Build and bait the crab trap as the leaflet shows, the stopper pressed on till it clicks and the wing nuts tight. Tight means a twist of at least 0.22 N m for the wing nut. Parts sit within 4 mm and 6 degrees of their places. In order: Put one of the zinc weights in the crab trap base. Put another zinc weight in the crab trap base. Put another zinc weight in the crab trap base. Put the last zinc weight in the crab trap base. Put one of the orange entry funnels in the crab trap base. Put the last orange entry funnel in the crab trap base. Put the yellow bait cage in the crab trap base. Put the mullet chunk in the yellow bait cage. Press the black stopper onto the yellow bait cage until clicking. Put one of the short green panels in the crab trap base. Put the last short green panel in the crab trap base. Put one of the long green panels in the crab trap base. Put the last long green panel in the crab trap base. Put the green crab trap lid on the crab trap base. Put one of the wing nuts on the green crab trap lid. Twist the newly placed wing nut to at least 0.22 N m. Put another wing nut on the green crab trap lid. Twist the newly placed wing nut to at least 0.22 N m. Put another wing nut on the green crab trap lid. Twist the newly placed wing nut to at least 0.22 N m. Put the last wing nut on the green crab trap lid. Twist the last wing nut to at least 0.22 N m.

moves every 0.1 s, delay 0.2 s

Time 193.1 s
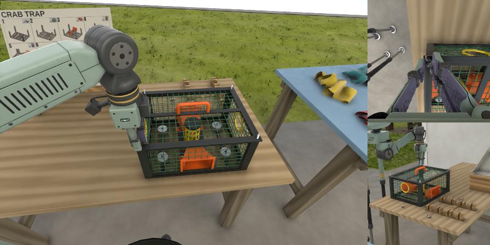C544 R472592320500600500497500600013e413546253 E476544

R500500501500555500500e500503502
R500500501500555500500e501497499
R500500501500556500500e500500500
R500500501500556500500e500500500
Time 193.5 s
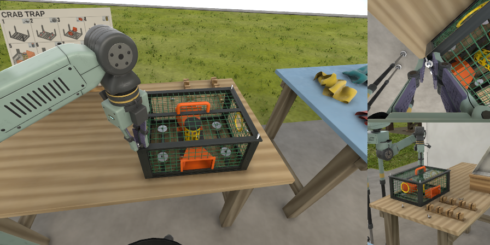C544 R472592320500600500567500574013e412552256 E476544

R500500501500556500500e500502502
R500500501500555500500e500501501
R500500501500555500500e501497499
R501500501500552500500e500502502
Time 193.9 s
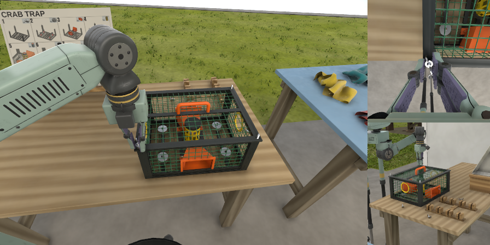C544 R472592320500600500600500502013e412552256 E476544

R501500501500533500500
R500500501500514500500
hold
hold
